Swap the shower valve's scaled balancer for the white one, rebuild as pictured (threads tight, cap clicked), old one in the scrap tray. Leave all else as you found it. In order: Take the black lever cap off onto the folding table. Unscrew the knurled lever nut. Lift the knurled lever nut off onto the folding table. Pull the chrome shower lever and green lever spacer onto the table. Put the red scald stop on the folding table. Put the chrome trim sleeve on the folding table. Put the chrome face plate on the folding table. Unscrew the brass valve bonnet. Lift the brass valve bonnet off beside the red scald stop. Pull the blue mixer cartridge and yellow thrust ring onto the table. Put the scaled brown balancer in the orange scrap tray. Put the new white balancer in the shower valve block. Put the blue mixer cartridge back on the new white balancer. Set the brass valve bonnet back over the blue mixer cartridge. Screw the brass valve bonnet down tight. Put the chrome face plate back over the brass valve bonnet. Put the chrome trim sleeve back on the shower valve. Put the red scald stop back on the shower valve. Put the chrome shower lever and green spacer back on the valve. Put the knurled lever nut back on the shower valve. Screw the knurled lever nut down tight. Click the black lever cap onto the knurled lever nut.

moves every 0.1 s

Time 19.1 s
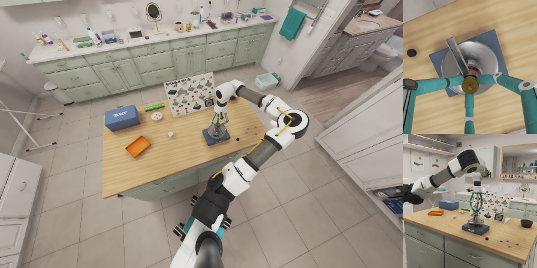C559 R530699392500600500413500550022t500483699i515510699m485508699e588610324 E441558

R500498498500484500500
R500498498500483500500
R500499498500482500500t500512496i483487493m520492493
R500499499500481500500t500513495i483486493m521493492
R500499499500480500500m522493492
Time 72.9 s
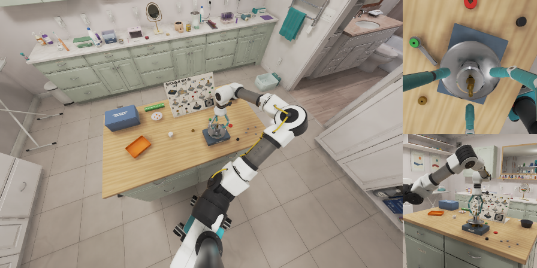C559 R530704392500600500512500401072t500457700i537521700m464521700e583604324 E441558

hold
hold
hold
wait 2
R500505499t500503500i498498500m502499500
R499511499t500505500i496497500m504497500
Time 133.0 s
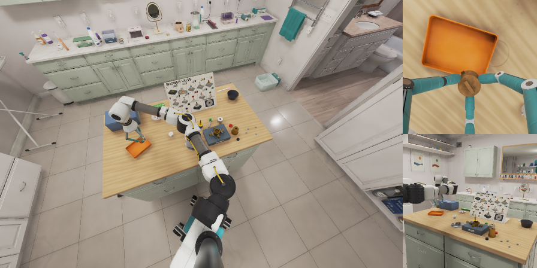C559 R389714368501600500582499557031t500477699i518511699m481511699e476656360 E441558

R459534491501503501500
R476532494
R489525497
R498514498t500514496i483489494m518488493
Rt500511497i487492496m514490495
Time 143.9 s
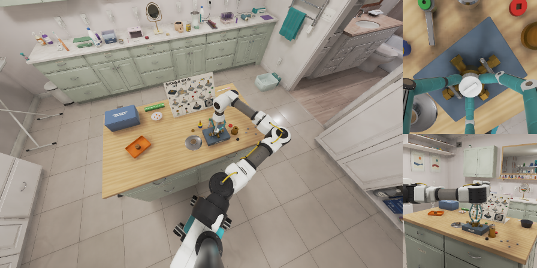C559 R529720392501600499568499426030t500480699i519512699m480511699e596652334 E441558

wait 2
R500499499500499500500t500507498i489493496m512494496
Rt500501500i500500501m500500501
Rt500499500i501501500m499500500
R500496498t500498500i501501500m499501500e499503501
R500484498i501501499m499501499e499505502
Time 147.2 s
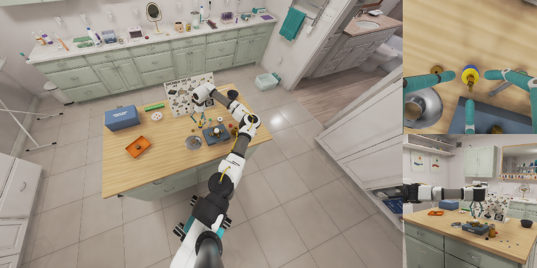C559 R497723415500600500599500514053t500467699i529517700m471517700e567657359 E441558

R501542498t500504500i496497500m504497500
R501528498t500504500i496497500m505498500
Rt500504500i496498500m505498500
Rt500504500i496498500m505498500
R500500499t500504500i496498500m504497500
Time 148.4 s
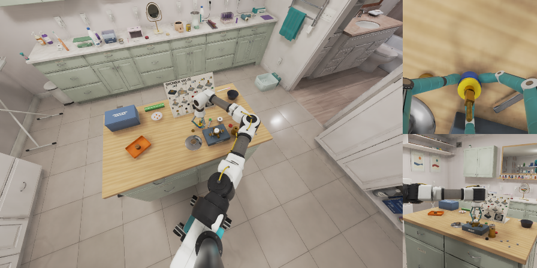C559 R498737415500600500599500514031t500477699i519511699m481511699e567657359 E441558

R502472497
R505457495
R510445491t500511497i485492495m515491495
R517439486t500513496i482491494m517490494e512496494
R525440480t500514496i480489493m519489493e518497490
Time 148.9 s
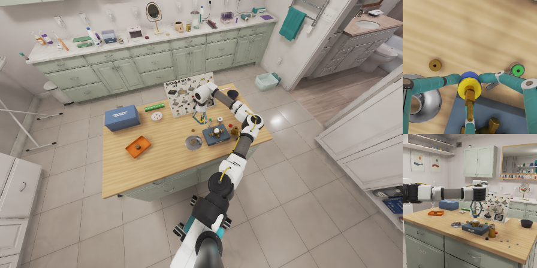C559 R501718413500600501599500514031t500478698i519511699m481511699e570655357 E441558

R533447474t500515496m521488493
R541456469
R547469464
R551482461
R549497462e543497460
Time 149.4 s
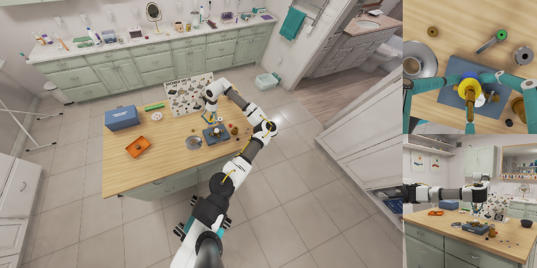C559 R519704400500600501599500514031t500478698i519511699m481511699e585653346 E441558

R544511466e538500461
R532519475
R520522484
R509517492
R504510496
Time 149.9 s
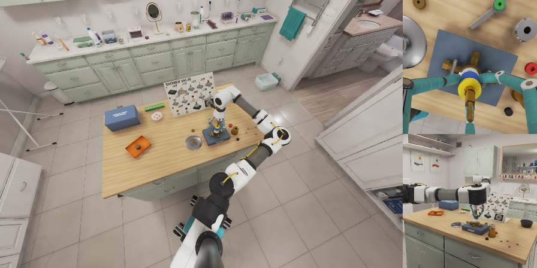C559 R529711392500600500599500514031t500478698i519511699m481511699e596653334 E441558

hold
hold
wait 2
R499499499
R499500499500499499500
R499502499
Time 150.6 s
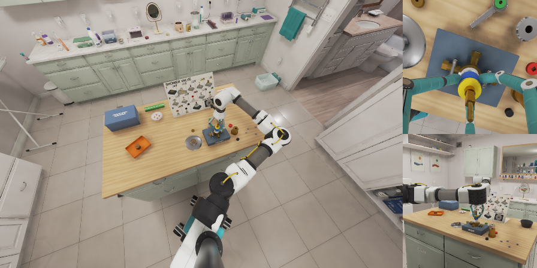C559 R530712392500600500599500514031t500478698i519511699m481511699e596653334 E441558

R500503499i480488493m520487492
R500503498
R500503498
R500502498
R500502499
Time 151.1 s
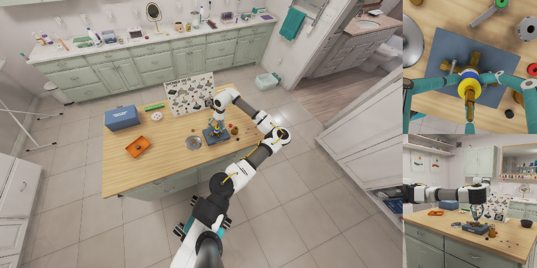C559 R530714392501600500599499515031t500478699i519511699m481511699e596652334 E441558

R500502499
hold
R500501498
hold
hold
hold
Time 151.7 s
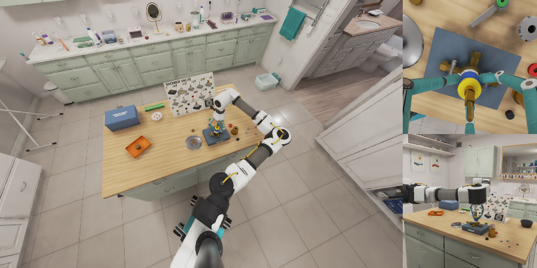C559 R530715392501600500599499515031t500478699i519511699m481511699e596652334 E441558

R500499499500499500500t500508498i490494497m510494497
R500499499500498500500t500501500i500500501m500500501
Rt500499500i501500500m499500500
R500498498t500498500i501501500m499501500
R500492498500501500500t500498499i502501499m499501499
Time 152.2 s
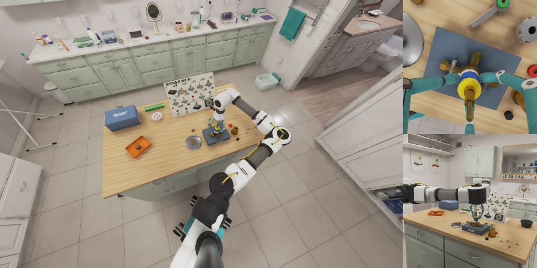C559 R530714392501600500599499516035t500475699i521512699m479512700e596652334 E441558

R500482498t500498500i502501500m498501500
R500466499t500492501i508505500m492505500
R500453499t500487501i511507500m488507500e495483504
R500443499i510506500e494470503
R501440498500499500500e495462499
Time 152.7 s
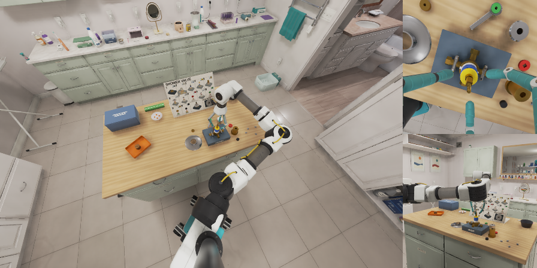C559 R530699392501600500599499515062t500462699i532519699m468519699e595648334 E441558

R510450500500493500500m498501500e498460492
R522464503500485500500e504462483
R540482508500479500500e510464473
R553494511501477500500e514476470
R560508512501477500500
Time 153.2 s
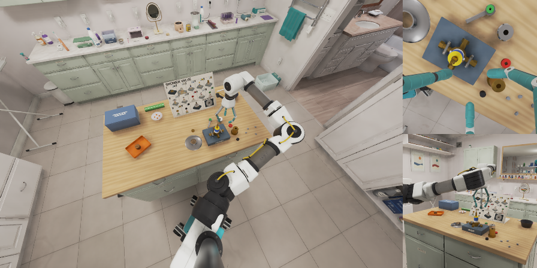C559 R543688395501600500593499538064t500461699i533519699m467519699e597632327 E441558

R560519512501477500500
R555531511500476500500
R549540509500476500500
R539548507500476500500
R531554506501476500500
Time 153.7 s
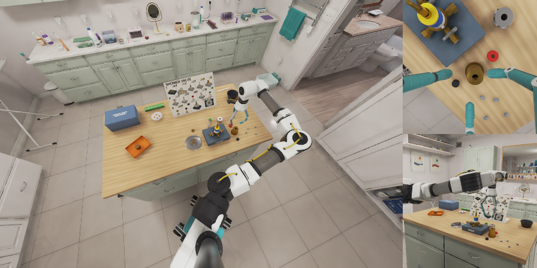C559 R564703399500600500575500566064t500461699i533519699m467519699e603636318 E441558

R521554504500476500500
R513550502500476500500e504520501
R507539501500477500500e502518504
R502529500501478500500e501515504
R500516499501484500500
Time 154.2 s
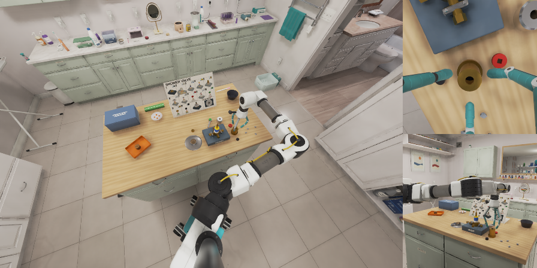C559 R568721400499600500549500587064t500461699i533519699m467519699e605643317 E441558

hold
hold
R499499499
hold
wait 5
R499511499t500505500i496498500m504498500
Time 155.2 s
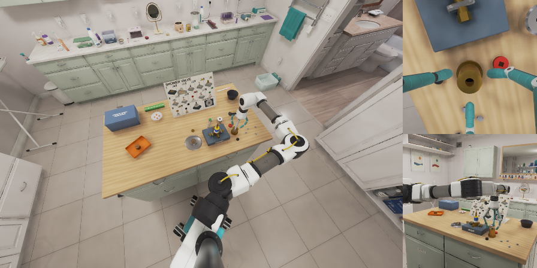C559 R569722400500600500545500589064t500461699i533519699m467519699e605643317 E441558

R499522499
R499528499i496498500m504497500
R499524500t500505500i496498500m504497500
R500515499i496498500m504497500
Rt500505500i496498500m504498500
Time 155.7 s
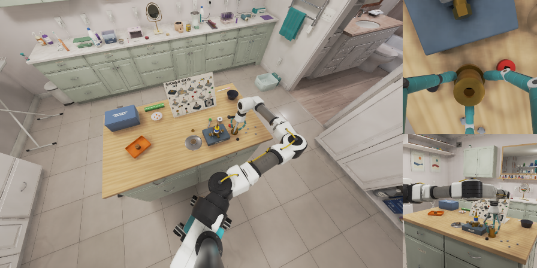C559 R569732400500600500545500589048t500470699i527516699m474515699e605645318 E441558

Rt500505500i496497500m504498500
Ri496497500m504498500
Rt500499500i496497500m504498500
Rt500499500i496498500m501500500
Rt500508498i491495497m510494497
R499498499t500518495i480489493m520488493
R499496499t500524493i472484489m529484489
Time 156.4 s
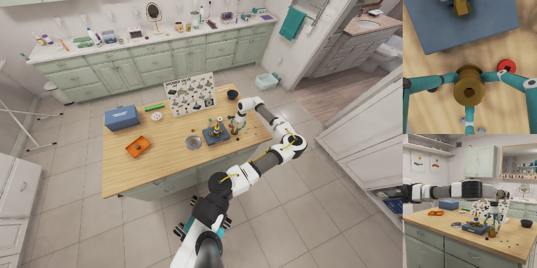C559 R569732400500600500545500589040t500473699i523513699m477513699e605645318 E441558

R499491499500499500500
R499478499500494500500t500521494e499500502
R498464498500488500500i472484489m528483489e499497501
R495449498500484500500e498494502
R492439497500482500500e496490504
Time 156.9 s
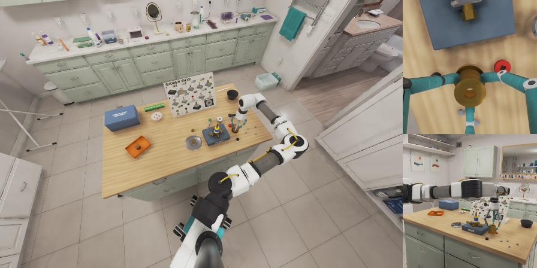C559 R568723400499600500535500594038t500475698i522513699m477513699e605644317 E441558

R486434496500482499500e494488507
R482433495500482499500m529484489
R475436493500482500500
R469439492500481500500
R462444490500481500500e486483517
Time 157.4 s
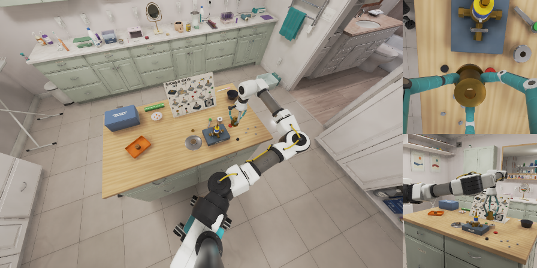C559 R561697398500600500510500600038t500475698i522513699m477513699e603638319 E441558

R455450488500481500500e483479519
R447460487500482500500e482483521
R442470486500482500500e480483522
R442484486500482500500e480486522
R448497487500482500500i472485489m529485489e482492521
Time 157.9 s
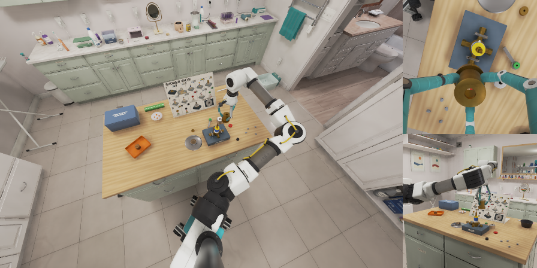C559 R540682394500600501483499599038t500475698i522513699m477513699e596630327 E441558

R461512490500482500500e489502516
R476525494500482501500e495509511
R489536497500482501500
R496541497500483501500
R500536498500487500500
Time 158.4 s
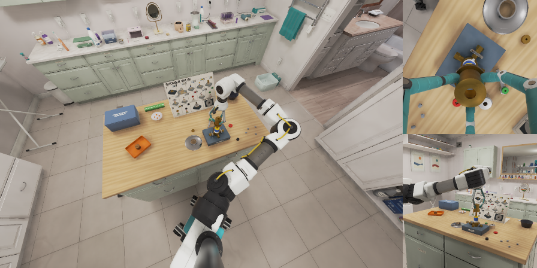C559 R529693392500600500458500591038t500475698i522513699m478514699e594632331 E441558

R500528498500493500500
R500515498
R500506498
hold
hold
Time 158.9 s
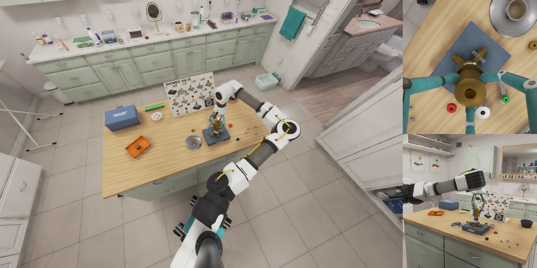C559 R529700392500600500452500588038t500475698i522513699m478514699e595633330 E441558

hold
Ri471486489m530485489
hold
hold
R501497498
hold
hold
R500498498
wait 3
R500498497501500501500
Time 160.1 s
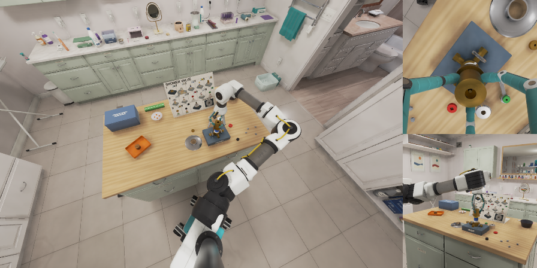C559 R530700392500600500453500588038t500475698i522514699m478514699e595633330 E441558

R500500497
R500502497
R500504498
R499505498t500519495m530486489
R499505498
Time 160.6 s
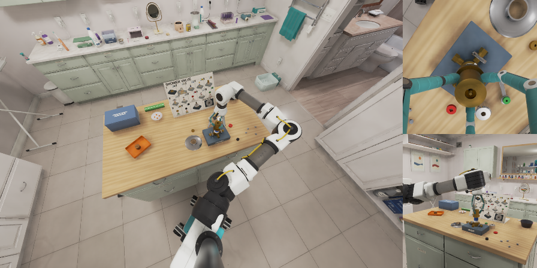C559 R529702391499600501453499588038t500475698i522514699m478514699e596633329 E441558

R500505498
R500505499
R500505499
R500505498
R499505498i471487490
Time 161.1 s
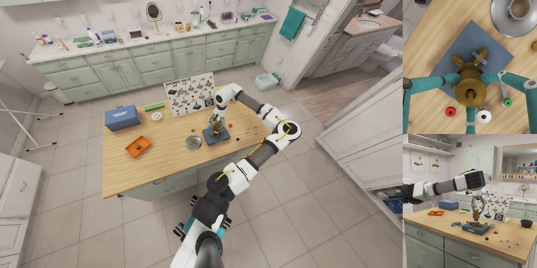C559 R529705391499600501453499588038t500476698i522514699m478515699e596633329 E441558

R500505498
R500505499
R500505499i470486489
R500504499
R500504498
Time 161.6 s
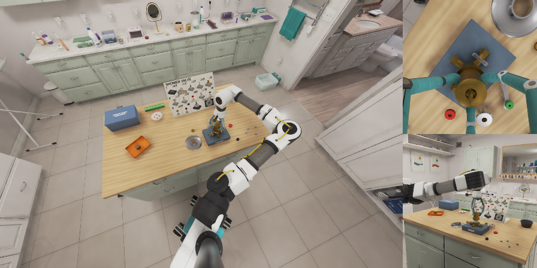C559 R529708391499600501453499588038t500476698i522514699m478515699e596634329 E441558

R500505498
R500505498
R500505498
R500505499
R500504499
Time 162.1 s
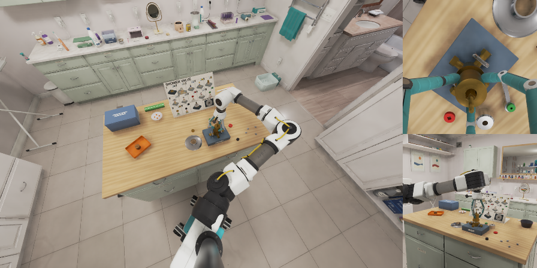C559 R529711391499600501453499588038t500476698i522514699m478515699e596634329 E441558

R500504499
R500502498
R500502498
R500501498
R500502499
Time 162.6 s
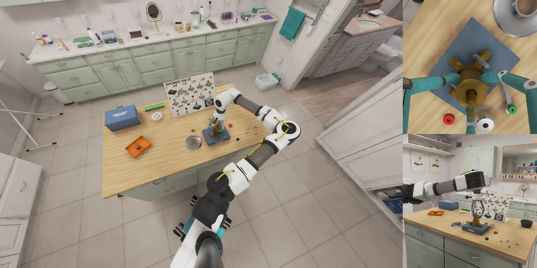C559 R529713391499600501453499588038t500476698i522514699m478515699e596634330 E441558

R500502498
R500503498t500517495i470487489m530486489
R500498499
hold
hold
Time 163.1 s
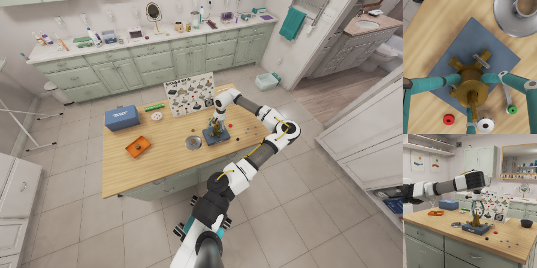C559 R530714392499600501453499588038t500477698i522515699m478516699e596634330 E441558

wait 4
R499497498
hold
R500496498501500501500
R500497497502500501500t500516496m531486489
R501498497503500501500
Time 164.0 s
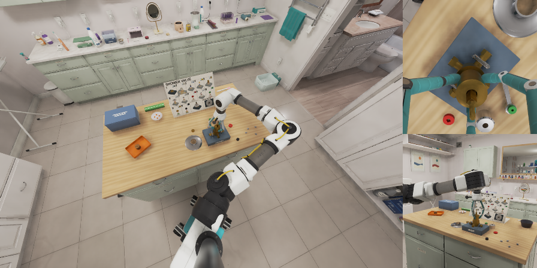C559 R530713391499600501453498588038t500477698i522515699m478516699e596634329 E441558

R500499497
R500501498
R500503499
R500503499
R500503498
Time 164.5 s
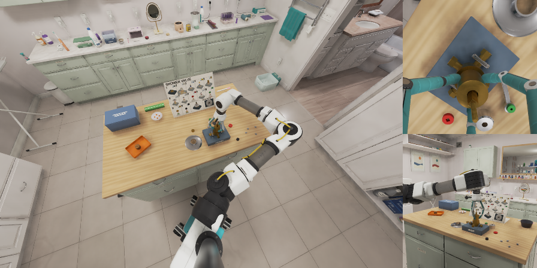C559 R529714392498600503453496588038t500477698i522516699m478516699e597634329 E441558

R500498499
hold
hold
Rt500515496m532486488
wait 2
R500498498
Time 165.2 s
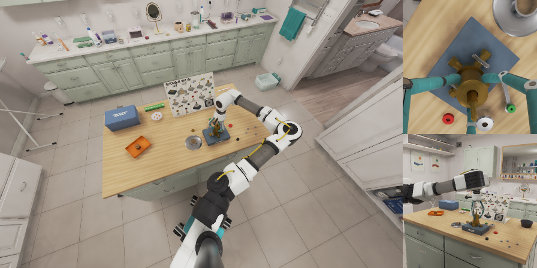C559 R530714392498600503453496588038t500477698i522516699m478516699e597634329 E441558

hold
R500497498
R501497498501500501500
hold
R501499498
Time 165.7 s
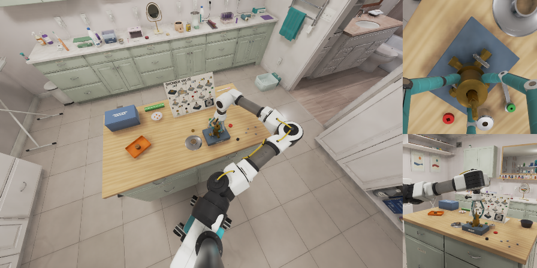C559 R530713391498600504453496588038t500477698i522515699m478516699e597634328 E441558

R500501498501499501500
R499503498
R499504498
hold
R500498499
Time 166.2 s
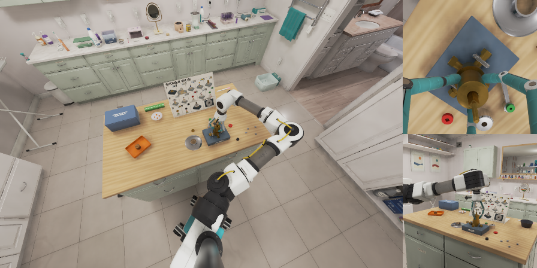C559 R530714392497600505452494588038t500477698i521516699m477516699e597634327 E441558

R499497498
hold
hold
hold
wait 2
R500497498
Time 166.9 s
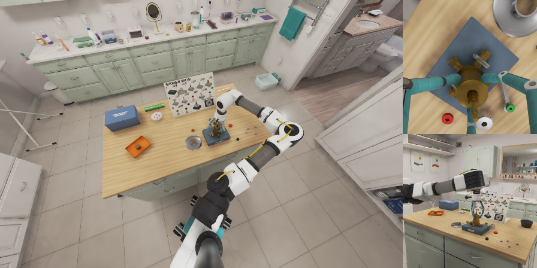C559 R530713391497600504452495588038t500477698i522516699m478516699e597634327 E441558

hold
R499497498t500514497i469486488m532487488
hold
R499499499m533486487
R499500499i468485487
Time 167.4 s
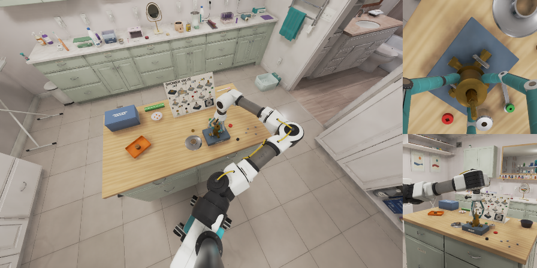C559 R530713391497600504452495588038t500476699i521515699m478516699e597633327 E441558

R499501499
R499501498
R499502498
hold
R500500499i469485487m531487488
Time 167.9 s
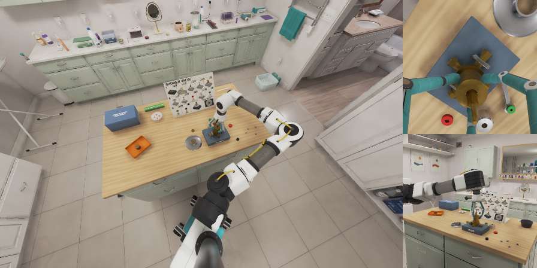C559 R529715391497600504452495588038t500476699i521516699m478516699e597634327 E441558

hold
R499500498
Rt500516496i470486488
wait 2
R498499499499502499500
R497499500496506498500
R497499501496516498500
R497500501497528499500i469484487m531486488
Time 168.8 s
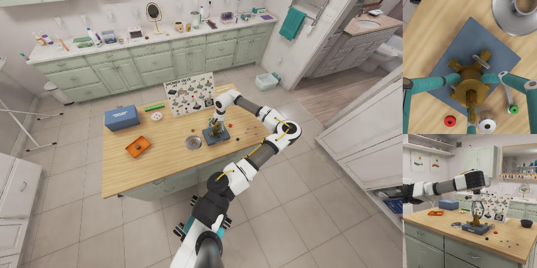C559 R529715391499600501458499591038t500476699i521515699m478516699e595634330 E441558

R498500500499543499500
R498500500499556500500i470486488e496495503
R499500500499564500500
R499500500500568500500
R499500500500569500500
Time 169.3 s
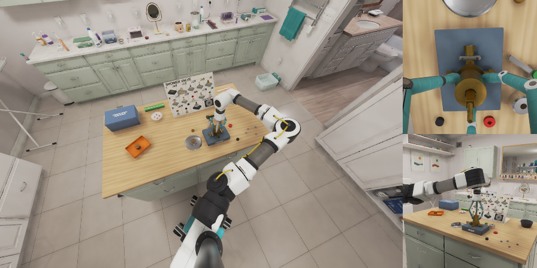C559 R529715392500600500531500595038t500476699i522515699m479516699e594630331 E441558

R499500500500570500500e496492501
R500500500500570500500
R500500500500569500500i470486489m530485489
R500500499500569500500
R500500499500569500500
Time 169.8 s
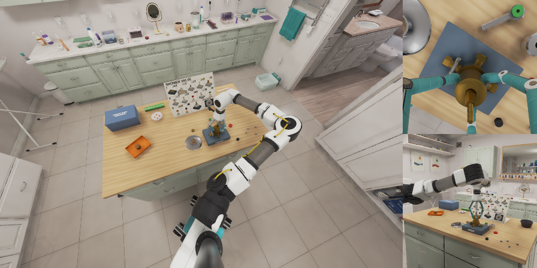C559 R529715392500600500596500527038t500476699i522515699m479516699e592625330 E441558

R501500499500570500500m530484488e494488500
R501500499500570500500
R501500499500569500500
R501500498500569500500
R501500498499569500500
